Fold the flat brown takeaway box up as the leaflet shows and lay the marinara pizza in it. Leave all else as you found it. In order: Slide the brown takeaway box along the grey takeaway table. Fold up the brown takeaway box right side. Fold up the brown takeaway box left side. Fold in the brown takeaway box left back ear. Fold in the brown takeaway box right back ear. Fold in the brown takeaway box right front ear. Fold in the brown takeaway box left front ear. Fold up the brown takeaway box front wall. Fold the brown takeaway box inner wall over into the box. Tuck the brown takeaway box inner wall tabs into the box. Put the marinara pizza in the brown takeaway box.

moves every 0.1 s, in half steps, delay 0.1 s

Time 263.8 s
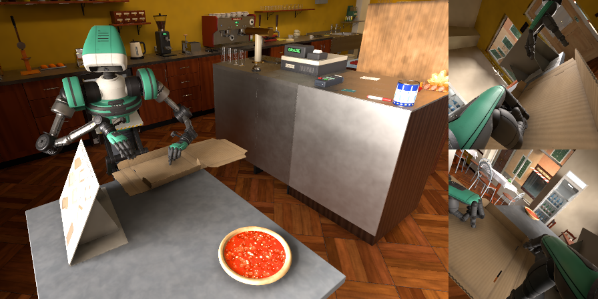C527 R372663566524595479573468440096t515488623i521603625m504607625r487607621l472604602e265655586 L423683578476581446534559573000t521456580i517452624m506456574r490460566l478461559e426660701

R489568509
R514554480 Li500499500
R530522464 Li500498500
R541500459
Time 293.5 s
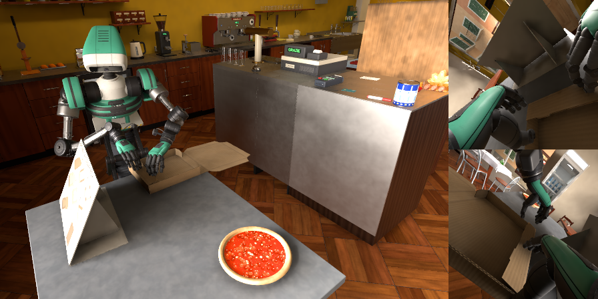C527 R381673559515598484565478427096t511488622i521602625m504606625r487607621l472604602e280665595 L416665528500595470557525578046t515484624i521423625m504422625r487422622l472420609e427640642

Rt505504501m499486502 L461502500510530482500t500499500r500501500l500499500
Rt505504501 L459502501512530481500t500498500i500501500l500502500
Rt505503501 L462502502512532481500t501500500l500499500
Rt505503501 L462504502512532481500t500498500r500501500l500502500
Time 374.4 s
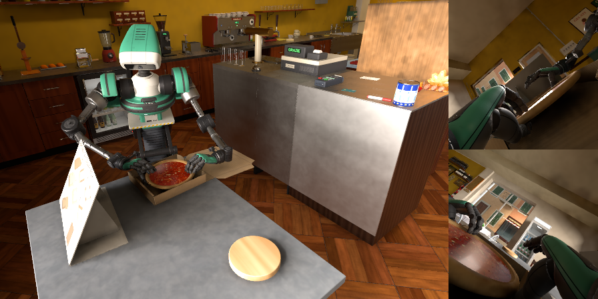C527 R408670525566559454549419467096t515491622i521605624m504607626r487607622l472604602e296638597 L452676544435559452547581535021t514471624i521435625m504435625r487436621l472436609e467656649

R500502504511494519500 L489498493515494482500t500501500i500498500m500498500r500498500l500498500
R499504503511494519500 L489498493515494482500t500498500i500499500m500499500r500499500l500499500
R499504503511494519500e498480489 L489498493513496483500t501498500m500499500r500499500l500499500
R499502503511494519500 L489498493513496483500t501502499i500496500m500495500r500495500l500495500
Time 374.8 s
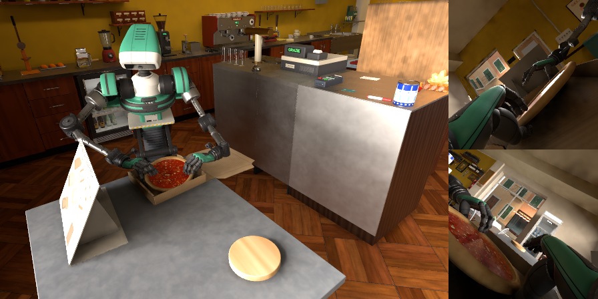C527 R408672526560571462561429464096t516490622i521605624m504607626r487607622l472604602e296635596 L451677542444570456554571545027t513475625i521433625m504433625r487435621l472435609e469656651

R500504504513492518500 L489498493515494482500t502508499i500489500m500490500r500489500l500486500
R498504501511492519500 L489500493515494482500t502501499i500495500m500496500r500495500l500492500
R499506503511494519500 L490498492513496483500t503504499i500492499m500494500r500493500l500491500
R497504499511494519500 L490498492513496483500t503503500i500497500
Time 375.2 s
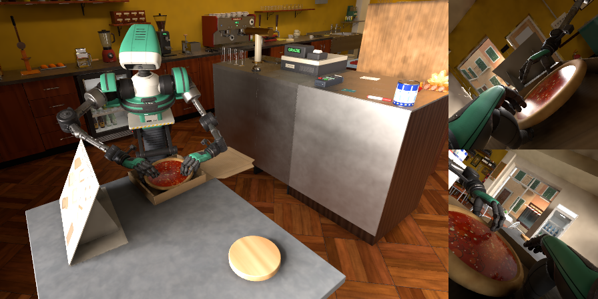C527 R408674527551581471571441462096t517490622i521605624m504607626r487607622l472604602e297624591 L450677541455581462561559553041t514482624i521425625m504426625r487427621l472425609e471655651

R497504499511494519500 L490498492515494482500t503508500i500492500m500492500r500491500l501491500
R496506505510494517500 L493498497514494485500t502504500i500497500m500496500r500495500l501496500e517482497
R491502512509494515500 L505498504511496487500t501508500i500493500m500493500r500493500l501493500
R486498515507494512500 L512494512508500490500i500497500m500496500l500497500
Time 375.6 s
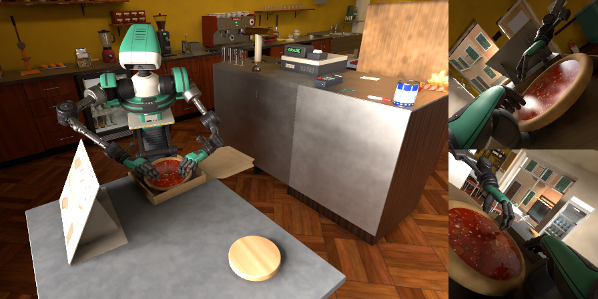C527 R407675528542588480580453462096t518491622i521605624m504607626r487607622l472604602e300613587 L449677540466589469565546560054t516489624i521419625m504420625r487419621l473417610e474652650

R485486518503496510500t499499501 L515482514506500494500t500508500i500495500m500494500r500494500l500497500
R486468515t497497501 L514462512l500497499
R488442512500500500500 L512440512t500504500i500496500m500496500r500495500l500496499
R486428508497504495500 L509428518497498502500t499501500i500496500m500496500r500496500l500495499
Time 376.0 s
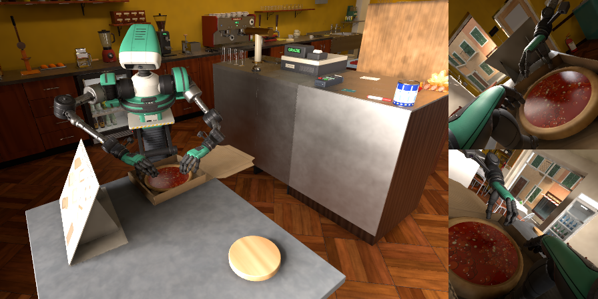C527 R404671532538591482583458462096t516489623i521605624m504607626r487607622l472604602e299604586 L452672543469591471566542562068t516497624i521414625m504414625r487413621l473412609e477649651

R480424510495508491500 L508426528495492503500t499501500i500495500m500495500r500495500l500495499
R466426513493512488500 L510432543494484506500t499501500i500496500m500496500r500496500
R450428521490514483500e451436539 L511438561492474507500t500505500i500493500m500493500r500493500l500495498e522504536
R439430523488516479500e429470549 L509442574491466508500t500503500i500497500m500497500r500497500l500497499e542504605
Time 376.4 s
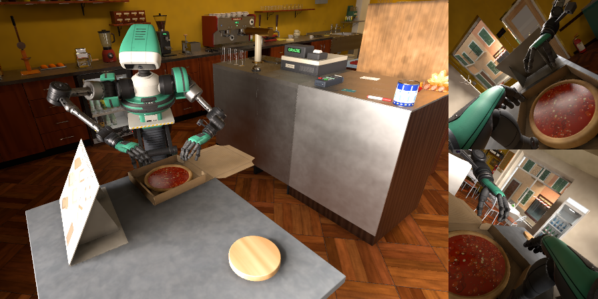C527 R398655533543587476577450459096t515488623i521605624m504607626r487607622l472604602e295588590 L454657549469589466560546566075t515499624i521408625m504408625r487408621l473408608e483648658

R433432524487518478500e416500558 L506442580488462507500t500507501i500493500m500493500r500493500l499493497e549492617
R434434523487518478500e414522563 L504442581489464509500t500502501i500498500m500498500r500498500l500497499
R435430520487518478500e411544570 L507440578489464509500t500506500i500496501m500493500r500493500l500494497
R448444517489516481500e429548561 L505454562492470507500t500507498i500493499m500491500r500492500l500494497e512482582
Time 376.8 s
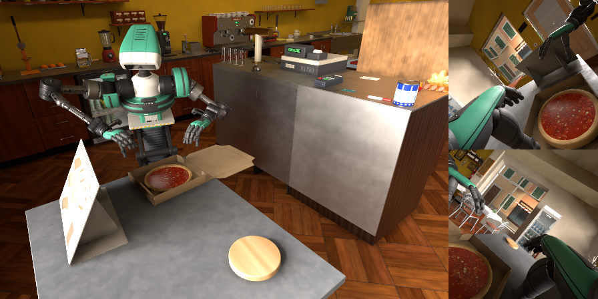C527 R385641538553576461561435456096t515488623i521605624m504607626r487607622l472604602e279586602 L456645565476584451538554575088t515505625i521402625m504402625r487402621l472402605e491648680

R468466510 L502470534
L501498509501496502500
L504500495500500500500
hold
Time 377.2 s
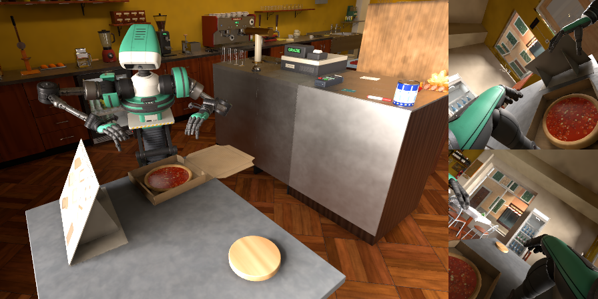C527 R380634540555571455555429455096t515488623i521605624m504607626r487607622l472604602e270592610 L456640571479582446529557576096t515512623i521395624m504394626r487394621l472396603e493645691

hold
hold
hold
R500500500 L498500501
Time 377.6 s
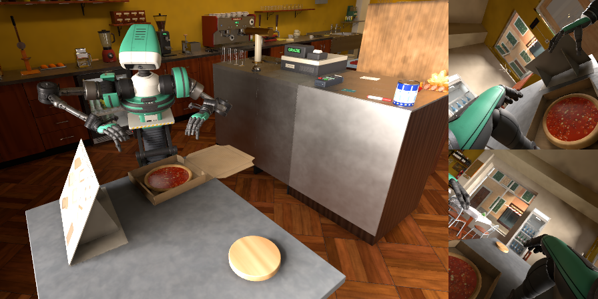C527 R380635539555571455555429455096t515488623i521605624m504607626r487607622l472604602e270592610 L456640571479582446530557576096t515512623i521395624m504394626r487394621l472396603e493645690

R498498501
hold
hold
hold
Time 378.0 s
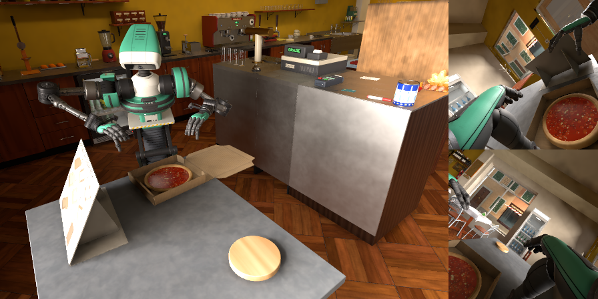C527 R380634540555571455555429455096t515488623i521605624m504607626r487607622l472604602e269592610 L456640571479582447530557576096t515512623i521395624m504394626r487394621l472396603e493646691

hold
hold
hold
hold
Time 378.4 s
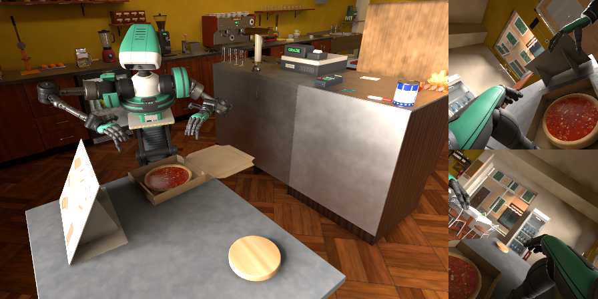C527 R380634540555571456555429455096t515488623i521605624m504607626r487607622l472604602e269592610 L456640571479582447530557576096t515512623i521395624m504394626r487394621l472396603e493646691

hold
hold
hold
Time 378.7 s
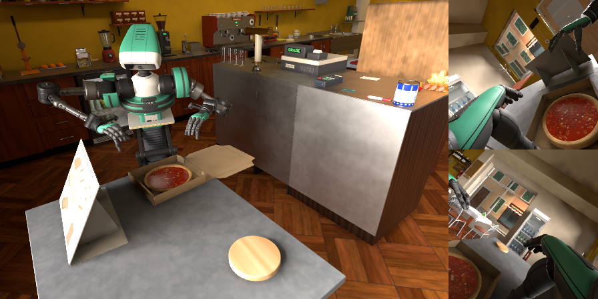C527 R380634540555571456555429455096t515488623i521605624m504607626r487607622l472604602e269592610 L456640571479582447530557576096t515512623i521395624m504394626r487394621l472396603e493646691

hold
hold
hold
hold
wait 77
done
